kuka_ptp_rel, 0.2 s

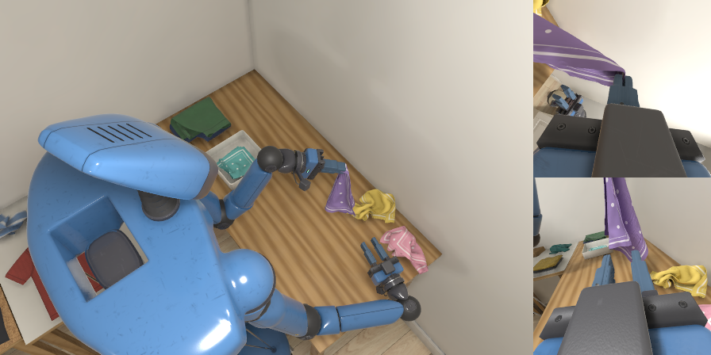R joints 28 17 73 94 -107 -89, 528 -215 1018, 20 98 7, 98 -20 0, 28. L joints -24 17 136 9 -83 85, 546 -28 1229, 79 -52 -34, 28 -19 94, 2. Torso joints 713. Base. Camera -26 -515 2378, 28 44 -85, 80 -60 -5

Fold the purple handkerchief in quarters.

L: GRIP(0.0)
